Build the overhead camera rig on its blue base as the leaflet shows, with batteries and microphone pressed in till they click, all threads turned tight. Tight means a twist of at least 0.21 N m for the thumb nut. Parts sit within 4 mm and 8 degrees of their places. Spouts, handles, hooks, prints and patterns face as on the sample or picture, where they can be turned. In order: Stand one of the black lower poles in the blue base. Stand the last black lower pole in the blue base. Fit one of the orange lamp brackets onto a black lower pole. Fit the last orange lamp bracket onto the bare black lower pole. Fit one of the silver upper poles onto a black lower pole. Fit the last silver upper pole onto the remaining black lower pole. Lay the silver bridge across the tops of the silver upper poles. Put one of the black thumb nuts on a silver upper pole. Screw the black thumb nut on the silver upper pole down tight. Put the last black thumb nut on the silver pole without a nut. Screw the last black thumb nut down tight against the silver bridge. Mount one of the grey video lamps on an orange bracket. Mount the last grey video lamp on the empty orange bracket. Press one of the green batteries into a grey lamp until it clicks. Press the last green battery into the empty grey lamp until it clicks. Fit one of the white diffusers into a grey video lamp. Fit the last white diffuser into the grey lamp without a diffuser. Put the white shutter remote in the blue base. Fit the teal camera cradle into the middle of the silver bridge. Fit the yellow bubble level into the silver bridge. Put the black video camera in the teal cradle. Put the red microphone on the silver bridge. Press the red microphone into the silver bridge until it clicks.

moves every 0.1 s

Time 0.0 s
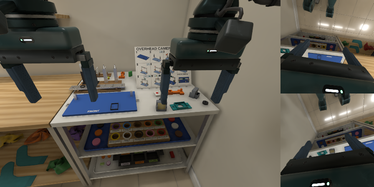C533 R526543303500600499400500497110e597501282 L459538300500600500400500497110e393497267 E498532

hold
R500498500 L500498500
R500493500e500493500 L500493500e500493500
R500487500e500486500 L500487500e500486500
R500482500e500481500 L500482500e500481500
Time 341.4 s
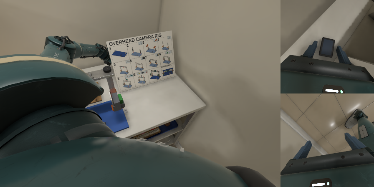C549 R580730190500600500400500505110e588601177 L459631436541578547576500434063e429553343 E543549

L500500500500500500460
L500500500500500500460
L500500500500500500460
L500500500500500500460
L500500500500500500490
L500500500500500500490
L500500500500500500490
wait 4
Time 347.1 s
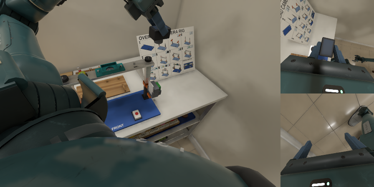C549 R580730190500600500400500505110e591601178 L516538348558578523538499407041e418527336 E543549

B437528499
B438527499
B440526499
B442525499
B446524499
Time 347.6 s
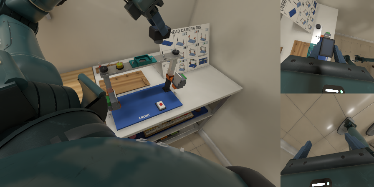C549 R580730190500600500400500505110e588601177 L516538348558578523538499407041e415527335 E543549

B451522499
B457519499
B463516499
B470513500
B478510500
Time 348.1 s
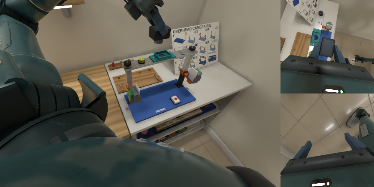C549 R580730190500600500400500505110e590601177 L516538348558578523538499407041e417527336 E543549

B486506500
B494502500
hold
hold
hold
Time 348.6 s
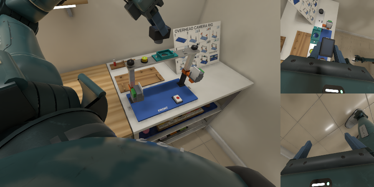C549 R580730190500600500400500505110e588601177 L516538348558578523538499407041e415527335 E543549

hold
hold
hold
L504503506
L509508514
L516513524
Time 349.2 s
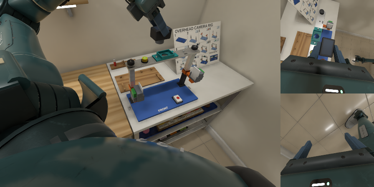C549 R580730190500600500400500505110e588601177 L518540351558578523538499407041e416527336 E543549

L521517531
L523520534500499500500
L522522533
L515525523
L508526513
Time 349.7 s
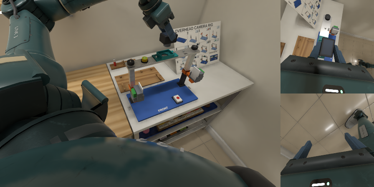C549 R580730190500600500400500505110e588601177 L528550366558578523539499408041e424526340 E543549

L503521505
L501514501
L500507499
L500502499e499497499
hold
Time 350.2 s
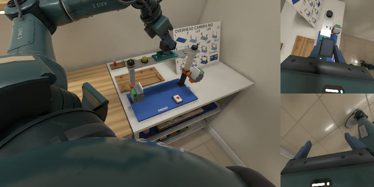C549 R580730190500600500400500505110e588601177 L530559368558578524539499408041e424528341 E543549

hold
L500500500
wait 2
L499502504501500500500
L499504508
L499505507501500499500
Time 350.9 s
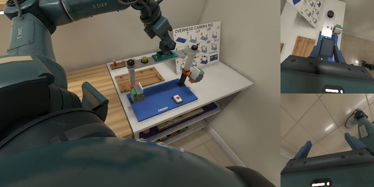C549 R580730190500600500400500505110e588601177 L529560370558578524539500408041e424528341 E543549

L499506503
L499507501
L500508500
L500508500
L500507500
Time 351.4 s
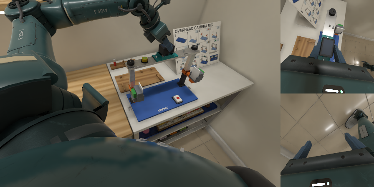C549 R580730190500600500400500505110e588601177 L529564371559577525538500408041e423529341 E543549

L500505500
L500505500
hold
hold
hold
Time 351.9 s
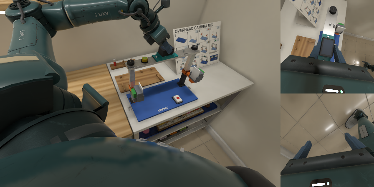C549 R580730190500600500400500505110e588601177 L529566371559577525538500408041e423530341 E543549

L500502500
L500505500
L499506501
L499504501
L500502500
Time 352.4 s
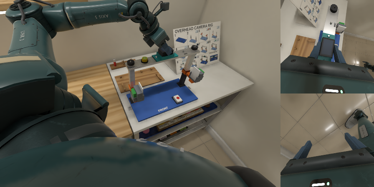C549 R580730190500600500400500505110e588601177 L529568371559577525538500408041e423531341 E543549

hold
hold
L500500500
hold
hold
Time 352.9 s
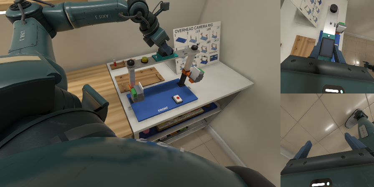C549 R580730190500600500400500505110e588601177 L529568371559577525538500408041e423531341 E543549

hold
L500500500500500500515
hold
hold
hold
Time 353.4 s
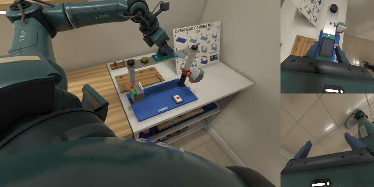C549 R580730190500600500400500505110e588601177 L529569371559577525538500408056e423531341 E543549

hold
L496495498
L490488496
L485483495500499500500
L482481495499498501500
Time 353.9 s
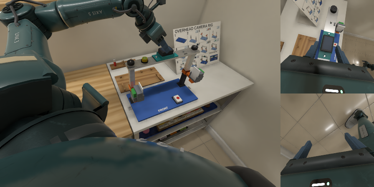C549 R580730190500600500400500505110e588601177 L524563369558577525539500408056e420531339 E543549

L475490503498495502500
L466503515496490502500
L461518526495484503500
L460529534495481504488
L460535537495478505500
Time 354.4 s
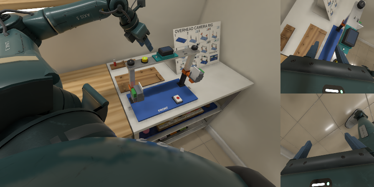C549 R580730190500600500400500505110e588601177 L505570382546582533562496422050e412536334 E543549

L460535537495476505500
L460535536496475504500
L460534537497475503500
L460534537498475503500
L460534536499476503500
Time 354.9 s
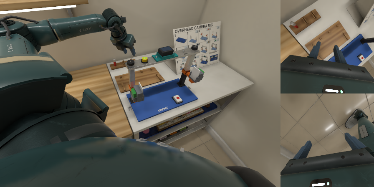C549 R580730190500600500400500505110e588601177 L485587400525587542589497455044e410539332 E543549

L460533536501478502500
L460533536501480502500
Re500500500 L461533536501485501500e509498507
L462532536501491500500
L460524536501496500500
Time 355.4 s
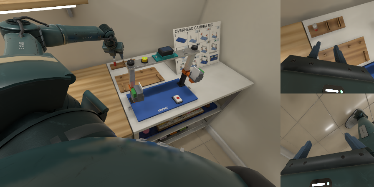C549 R580730190500600500400500505110e588601177 L463606420508587548599499485044e414539335 E543549

L458517535
L468516532
L482520527501500500500
L493520519
L499516512
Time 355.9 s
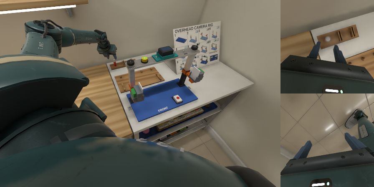C549 R580730190500600500400500505110e588601177 L449616436507587549599500486044e423542341 E543549

L501510506
L502504503
L501501501
hold
hold
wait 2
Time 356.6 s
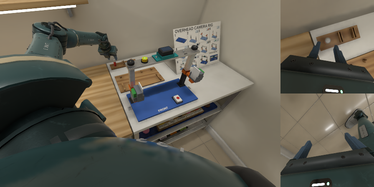C549 R580730190500600500400500505110e588601177 L449619437507587549599500486044e426543343 E543549

L501505506
L502511512500501501500
L503515512
L502514510
L500511507
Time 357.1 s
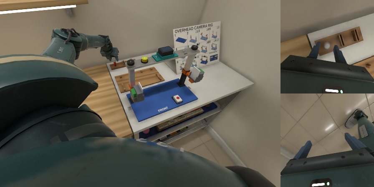C549 R580730190500600500400500505110e588601177 L450625442507587549599501485044e435549346 E543549

L500508505
L500504503
hold
hold
L500500500501500500460
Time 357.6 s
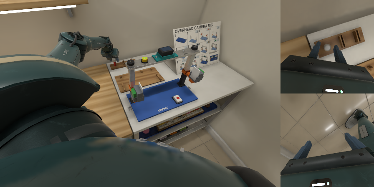C549 R580730190500600500400500505110e588601177 L450627444507587549599501485042e439552347 E543549

L500500500501500500460
L500500500500500500462
hold
hold
hold
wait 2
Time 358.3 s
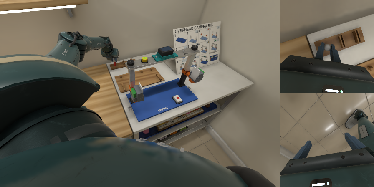C549 R580730190500600500400500505110e588601177 L450627444507587550599501485020e438552347 E543549

L500491500
L500482499
L501475498
L505472497500501500500
L515470490499502500500
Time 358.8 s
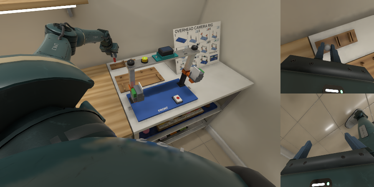C549 R580730190500600500400500505110e588601177 L452615442507587549599501484020e433545345 E543549

L525469482499504500500
L535470476499505500500
L541472472499506500500e485484491
L544473471499507500500e490487494
L544473470499507499500e493489495
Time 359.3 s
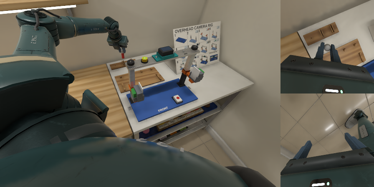C549 R580730190500600500400500505110e588601177 L470601430511587548597501475020e424536341 E543549

L544473470499507499500e497492498
L544473470500508500500e501492500
L543473470500508500500
L544473470499508500500
L544473471499508500500
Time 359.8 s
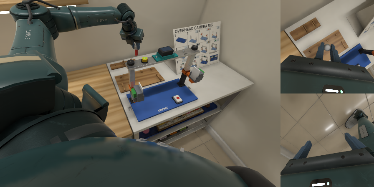C549 R580730190500600500400500505110e588601177 L496584411519587545592500460020e424531341 E543549

L543473471500508500500
L543472470500508499500
L544473470500508499500e519484505
L544473471500507500500
L543473471500507500500
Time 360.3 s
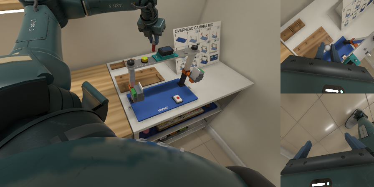C549 R580730190500600500400500505110e588601177 L520569395525587542585500448020e434523344 E543549

L543472470500507499500
L542473471500506499500
L538476474500505500500e527482501
L532480478500504500500e524483499
L521491485
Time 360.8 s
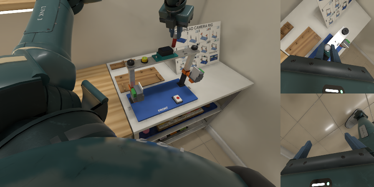C549 R580730190500600500400500505110e588601177 L540556381530587539580500440020e448514345 E543549

L511501493
L504504498500501499500
hold
L500501500
hold
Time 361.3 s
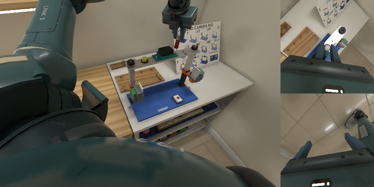C549 R580730190500600500400500505110e588601177 L542558379531587539579499439020e450514345 E543549

hold
hold
hold
L508501501501500501500
L517501503
L522501504501500501500
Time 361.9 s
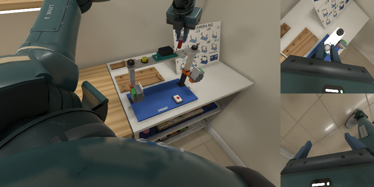C549 R580730190500600500400500505110e588601177 L546558380530587540579501439020e455513346 E543549

L522502504501500501500
L517503503
L511505502
L505506502
L502507501
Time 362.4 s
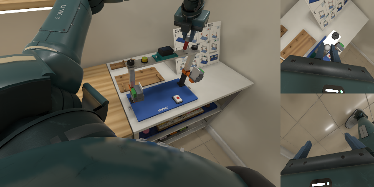C549 R580730190500600500400500505110e588601177 L554561382529587540579502439020e463514346 E543549

L500507500
L500507500
hold
hold
L500510500
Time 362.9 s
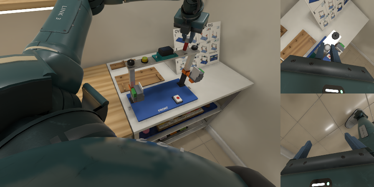C549 R580730190500600500400500505110e588601177 L554561382530586541579502439020e463514346 E543549

L500514500
L499517500
L499520500
hold
hold
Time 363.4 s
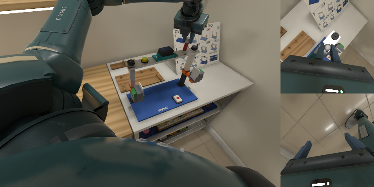C549 R580730190500600500400500505110e588601178 L554562382531585543579502439020e463515347 E543549

hold
L499521501
L499522501
hold
hold
